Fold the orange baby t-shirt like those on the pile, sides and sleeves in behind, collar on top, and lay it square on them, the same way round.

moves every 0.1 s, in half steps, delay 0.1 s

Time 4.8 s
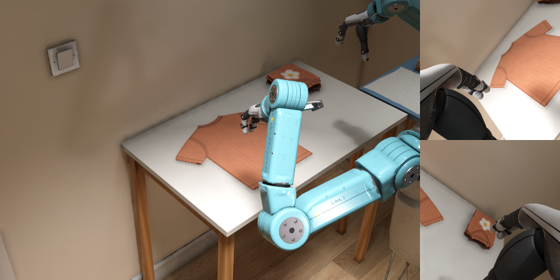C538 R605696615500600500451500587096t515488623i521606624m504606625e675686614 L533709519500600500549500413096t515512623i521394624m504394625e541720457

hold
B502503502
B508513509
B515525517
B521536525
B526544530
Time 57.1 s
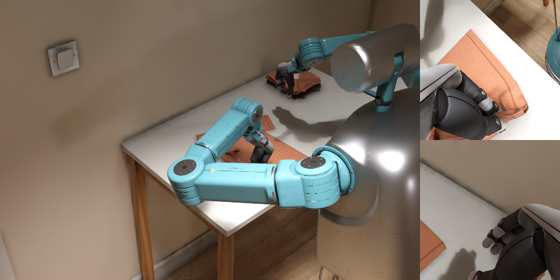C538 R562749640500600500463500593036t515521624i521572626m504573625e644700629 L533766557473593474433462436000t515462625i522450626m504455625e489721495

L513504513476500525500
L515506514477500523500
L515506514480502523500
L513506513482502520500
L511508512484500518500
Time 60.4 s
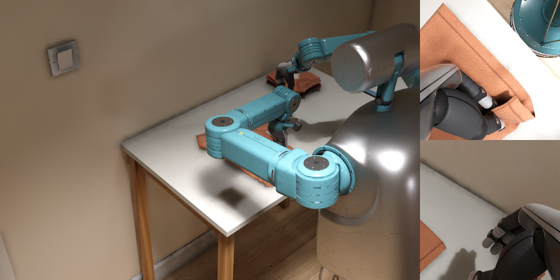C538 R562749640499600500463500593036t515521624i521572626m504573625e644700629 L541770564443562446455421458000t516459624i522446626m504449624e509714530

L502496501t499515501i500486499m501486501
L502496501t500507500i500493500
L502498504t500501500i500499500m500491501
L506498506501500498500m500492501
L511498509504500498500
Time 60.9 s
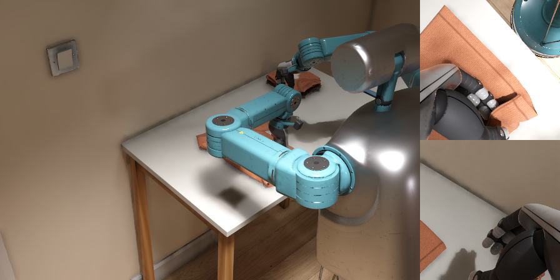C538 R562749640499600500463500593036t515521624i521572626m504573625e644700629 L541769565443562446455421458022t515473624i521434625m505436624e509713530

L516498513505500496500m500494502
L520496518504500493500
L523490520508500491500
L524484518512500489500m499498501
L522476514514496485500m499502500
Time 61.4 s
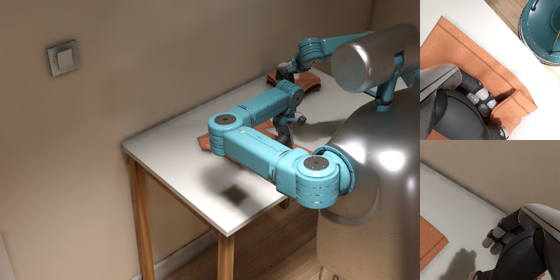C538 R562749640500600500463500593036t515521624i521572626m504573625e644700629 L546768569447568450451427453025t515472624i521434625m504430626e511713531

L518476512515494484500m500504499
L512480510514494485500m500504499
L508486505510494488500
L505492503
hold
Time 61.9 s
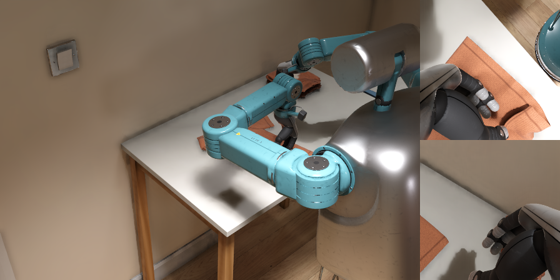C538 R562749640499600500463500593036t515521624i521572626m504573625e644700629 L551763572458580456445440442023t515472624i521434625m504434625e508713529

hold
hold
L495490497505498496500
L491478496510494492500
L486468496511492490500
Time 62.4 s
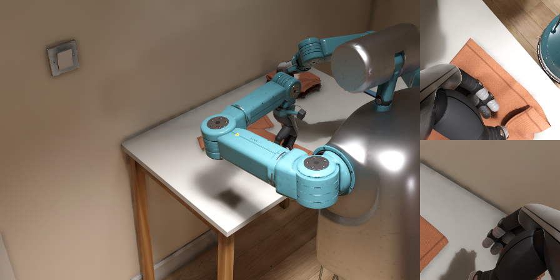C538 R562749640499600500463500593036t515521624i521572626m504573625e644700629 L550761572460582458444442440023t515472624i521434625m504434625e507713528

L485464497513492487500
L479462498517490485500e463488461
L473464497520488484500
L468470498519484486500
L465480499517482489500
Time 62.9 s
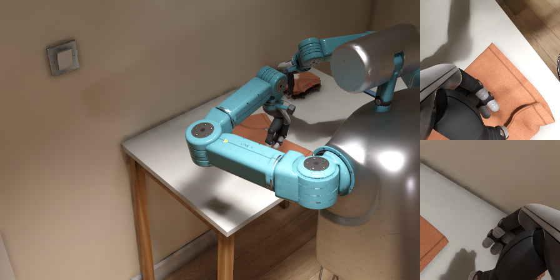C538 R562749640499600500463500593036t515521624i521572626m504573625e644700629 L545752572475591468445460427023t515472624i521434625m504434625e498711518

L458486501515480491500
L452488504516476494500
L447488508516474494500
L443490510516476494500
L439492513516476494500
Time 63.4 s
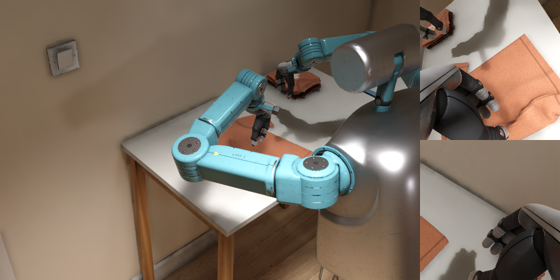C538 R562749640499600500463500593036t515521624i521572626m504573625e644700629 L533748573487597479459475412023t515472624i521434625m504434625e491712506

L435492515515476495500
L433494518513476494500
L432496520513478494500
L435496519514480497500
L437496519512482496500
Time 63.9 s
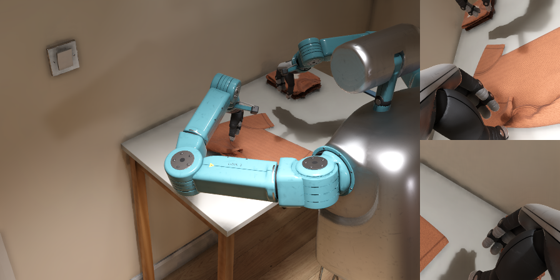C538 R562749640499600500463500593036t515521624i521572626m504573625e644700629 L516747578496599490478490403023t515472624i521434625m504434625e487714495

L443498518512484496500
L449500516509486497500e497498483
L456500512508488498500
L466498511506490499500
L481500507503494499500
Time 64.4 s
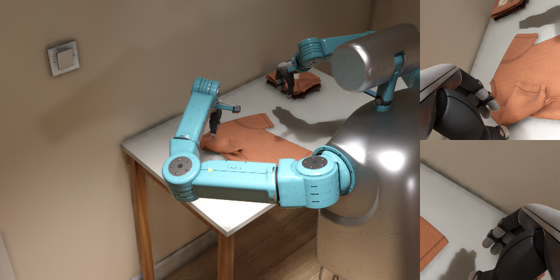C538 R562749640499600500463500593036t515521624i521572626m504573625e644700629 L502746582500600499492499400023t515472624i521434625m504434625e486714491

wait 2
L500500500
hold
R497500498502496501500 L498500499
R493500496503490502500 L498500496
R490500493503486502500 L497500493
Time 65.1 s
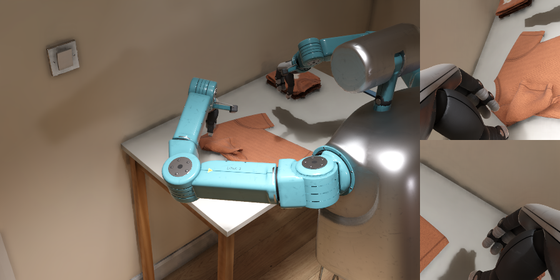C538 R562749640499600500462500593036t515521624i521572626m504573625e644700629 L500746583500600500493500400023t515472624i521434625m504434625e486715490

R488500492502484504500 L496500492500498500500
R487502491502482504500 L494500491
R486502493502480504500 L494500491
R484502492504478505500 L494500491
R482502488504476505500 L494500491
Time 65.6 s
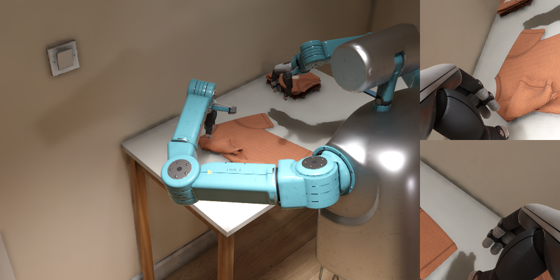C538 R559749638496600502450496587036t515521624i521572626m504573625e646701629 L499746581500600500494500400023t515472624i521434625m504434625e485715488

R480502487504474505500 L493500488500498500500
R480504487504472508500e507500500 L492500487
R478504486504470508500 L492500487
R478504486506470506500 L492500487
R475506486506468506500 L490500486500498500500
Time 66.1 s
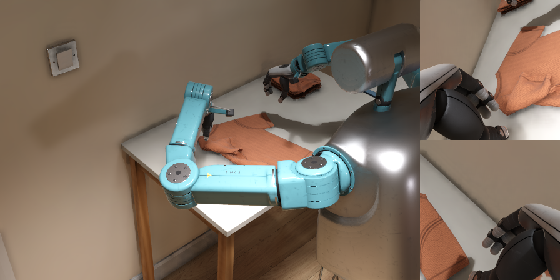C538 R553750635490599505429489570036t515521624i521572626m504573625e647702629 L497746578500600500495500400023t515472624i521434625m504434625e485715485

R475508486504466508500 L490500486
R475508484504466508500 L490500486
R475508484506466509500 L490500486
R473508482506464509500 L488500485500498500500
R472510484504464508500 L489500483
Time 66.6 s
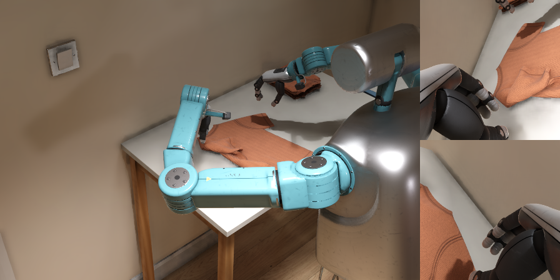C538 R546751631483598506414482547036t515521624i521572626m504573625e648704629 L495746575500600500496500400023t515472624i521434625m504434625e484715481

R473510482504462508500 L489500483
R473510482506464509500e493498500 L490500486500498500500
R473512482503468509500 L490500486
R473512482499470509500 L489500483
R476514482498470511500 L489500483
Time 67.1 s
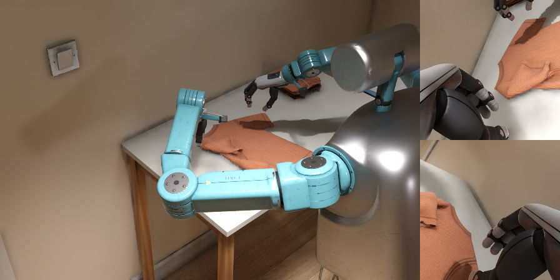C538 R538754626473596503405473512036t515521624i521572626m504573625e646705629 L492746570500600500498500400023t515472624i521434625m504434625e484715476

R477516480498472511500 L488500485500498500500
R478518479498474511500 L490500486
R478518479498474511500 L490500486
R480518480498474511500 L490500486500498500500
R480518480499476509500 L492500487
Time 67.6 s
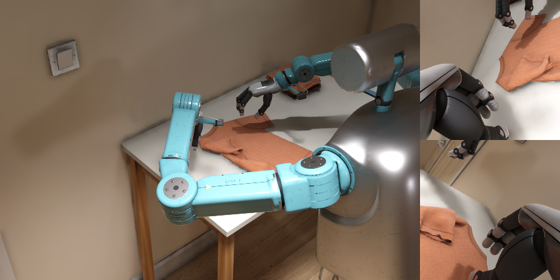C538 R531758620464593493407464489036t515521624i521572626m504573625e641709629 L489746566500600500499500400023t515472624i521434625m504434625e484714472

R483518479499478509500 L492500487
R483518479498478511500 L492500487
R484518480499478509500 L493502488500498500500
R486518481500480507500 L492500490
R487516484500482507500 L492500490
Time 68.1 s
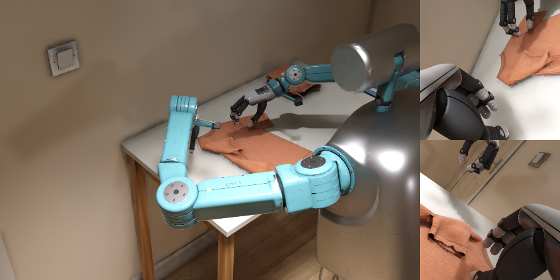C538 R526763614459590483415456470036t515521624i521572626m504573625e636723626 L487746563500600500500500400023t515472624i521434625m504434625e484714468

R488516485498484506500 L494500491
R488514485499486504500 L496500492
R489512488499488504500 L496500492
R490510489499488504500 L496500495
R494510491499490504500 L496500495500498500500
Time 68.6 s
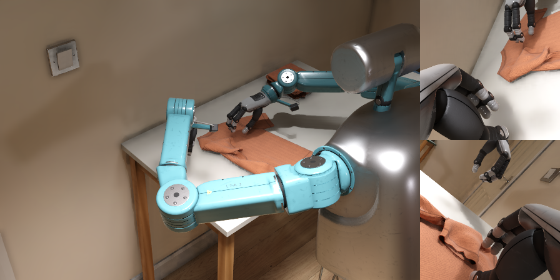C538 R523767610457587476423451459036t515521624i521572626m504573625e630731622 L485746560500600500500500400023t515472624i521434625m504434625e484714466

R496504495
hold
hold
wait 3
R502500501
hold
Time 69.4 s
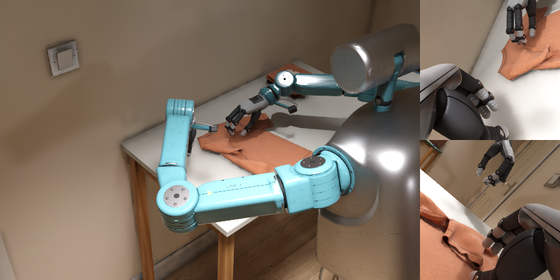C538 R522768608457586474426450456036t515521624i521572626m504573625e629733620 L485746559500600500501500400023t515472624i521434625m504434625e484714465

hold
hold
R498502499501500498500
R495504497502500497500
R492506495502500497500
R492508495503500495500
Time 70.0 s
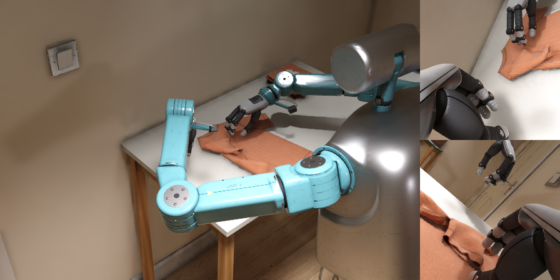C538 R522768608458587475425451455036t515521624i521572626m504573625e628732620 L485746560500600500501500400023t515472624i521434625m504434625e484714465

R489506495503500492500
R486504493503500492500
R485504490503500495500e481484500
R485502490502500497500
R486500493502500497500
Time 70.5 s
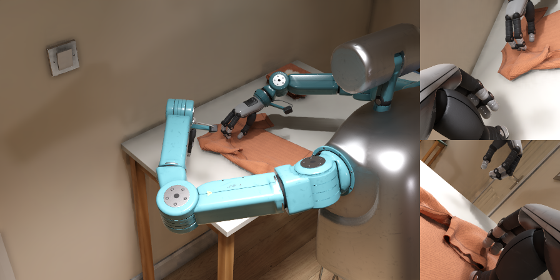C538 R519770606463590477423456454036t515521624i521572626m504573625e624730620 L485746560500600500501500400023t515472624i521434625m504434625e484714465

R487502491502500497500 L500500500
R488502492
R492500495501500498500
R495500497
hold
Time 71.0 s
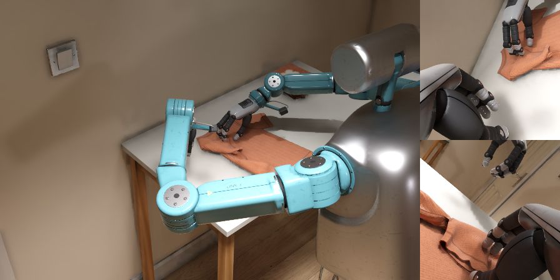C538 R516770604465591478422458454036t515521624i521572626m504573625e620728619 L485746559500600500501500400023t515472624i521434625m504434625e484714465

hold
R500500500
Rt500502500i500496500m500497500
Rt500505500i500494500m500495500
R502502501i500494500m500495500
R502504501t500504500i500494500m500495500
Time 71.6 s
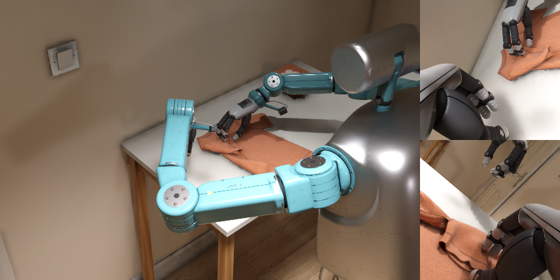C538 R515770604465591479422459453029t515524624i521568626m504569626e619728619 L485746560500600500501500400023t515472624i521434625m504434625e484714465

Rt500504500i500494500m500495500
R502502501t500504500i500494500m500494500
R502502501t500504500i500493500m500494500
R502502501t500504500i500493500m500494500
R502502501t500504500i500493500m500494500
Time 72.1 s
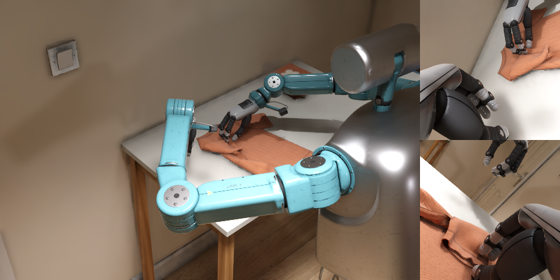C538 R516771604465591479422459453015t516530624i521559626m504561626e620729619 L485746560500600500501500400023t515472624i521434625m504434625e484714465

R502504501t500505500i500493500m500494500
Rt499505500i500493499m500494500
R502502501t499505500i500493498m500494499
R502502501t500505500m500494500
Rt500505500m500494500
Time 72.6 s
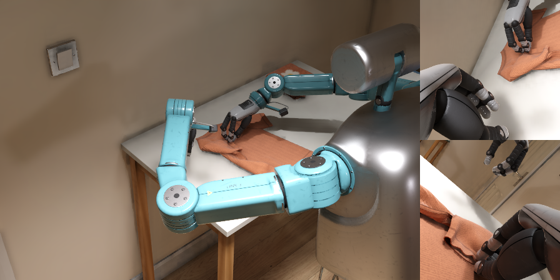C538 R516772605465591479422459453001t515535625i521549625m504553626e620729619 L485746560500600500501500400023t515472624i521434625m504434625e484714465

Rt500507500
Rt500507499
Rt500508499
Rt500508499
Ri500499500
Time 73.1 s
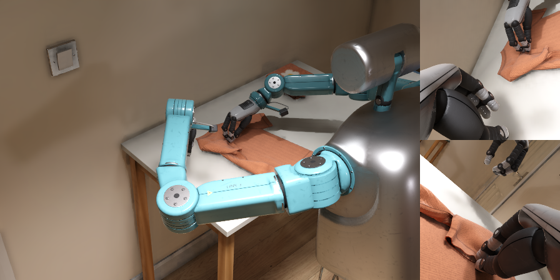C538 R516772605465591479422459453000t514540626i521549625m504548626e620729619 L485746560500600500501500400023t515472624i521434625m504434625e484714465

Rt502517493i499491496m501493496
Rt504532485i497479490m501488493
Rt506542476i496473484m502485490
Rt507540478i496473485m501486491
hold
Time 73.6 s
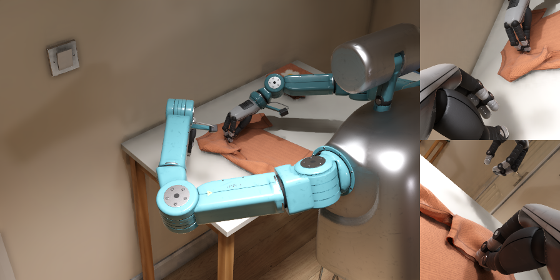C538 R516772605465591479422459453000t513546624i522548625m505545625e620729619 L485746560500600500501500400023t515472624i521434625m504434625e484714465

hold
R498496499
R497492501501500498500
R497488501
R497486501502500497500
